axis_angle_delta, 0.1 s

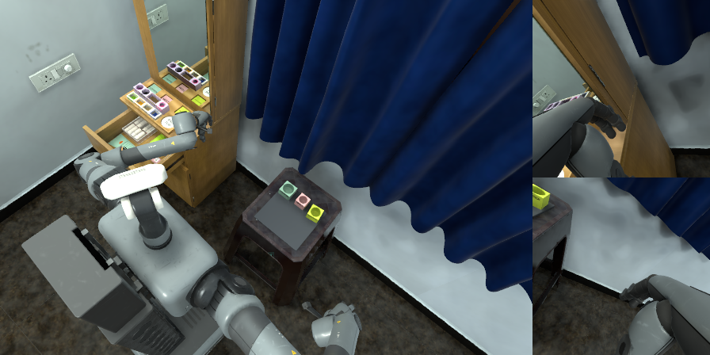R 338 -469 132, 0 0 -100, 97 -25 0, 96, tips 17 -13 122, 29 106 123, 6 107 125, -18 107 121. L 516 373 199, 14 -8 -99, -82 -57 -7, 67, tips 17 -5 123, 27 -88 125, 6 -89 125, -13 -41 66. Base. Camera -47 -330 1365, 43 28 -86, 68 -72 11

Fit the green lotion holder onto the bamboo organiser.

right position: 0.0 0.0 0.0
left position: 1.0 -5.2 -0.9; rotation: -0.19 -0.22 0.96 6.3; gripper: 6.7; thumb: 0.0 0.0 0.0; index: 0.0 0.0 0.0; middle: 0.0 0.0 0.0; ring: 0.0 0.0 0.0
base: 0.0 0.0 0.0
